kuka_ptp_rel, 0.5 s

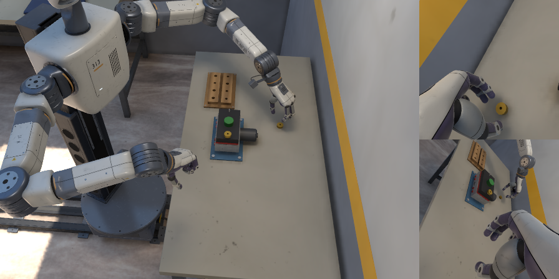R joints 91 61 -82 102 114 -65 -59, 538 -213 231, 26 1 -97, -4 100 0, 46, tips 15 16 124, 24 77 125, 6 77 126, -10 40 66, -22 39 59. L joints 78 52 -91 80 74 -43 19, 671 310 65, 0 0 -100, -97 26 0, 39, tips 15 -19 125, 24 -73 125, 6 -73 125, -10 -40 66, -21 -39 59. Torso joints 721. Base. Camera 877 -721 1144, -28 57 -77, 89 45 0

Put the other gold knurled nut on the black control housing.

R: GRIP(45.6)
L: PTP_REL {A1 -1.33, A2 -0.87, A3 -0.29, A4 -1.44, A5 -4.93, A6 0.35, A7 7.23}
L: GRIP(39.6)
